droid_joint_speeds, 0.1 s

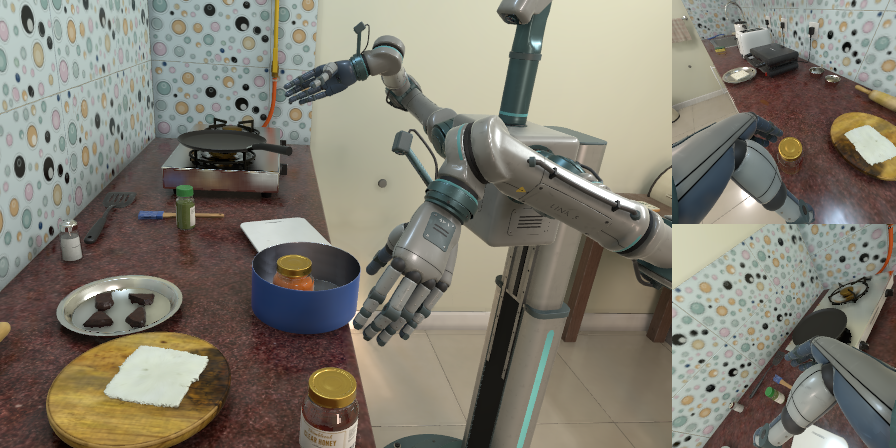R joints 158 78 63 138 37 101 -55, 483 -224 345, 82 44 -36, 38 -89 -24, 93, tips 15 -10 122, 21 103 119, 4 105 123, -13 105 119, -28 101 98. L joints 132 94 71 107 40 97 -119, 526 479 190, 42 -33 -84, -39 -91 16, 93, tips 15 10 122, 21 -103 119, 4 -105 123, -13 -106 119, -28 -102 98. Torso joints 780. Camera 727 994 501, -26 -89 -37, -97 25 7

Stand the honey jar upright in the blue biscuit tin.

[0.00, 0.00, 0.00, 0.00, 0.00, -0.01, 0.00, 0.00, 0.000, 0.000, 0.000, 0.000, 0.000, 0.000, 0.000, 0.000, 0.000, 0.000, 0.000, 0.000, 0.000, 0.000, 0.000, -0.21, -0.46, -0.23, -0.35, -0.50, -0.01, 0.05, 0.00, 0.000, 0.000, 0.000, 0.000, 0.000, 0.000, 0.000, 0.000, 0.000, 0.000, 0.000, 0.000, 0.000, 0.000, 0.000, 0.000]
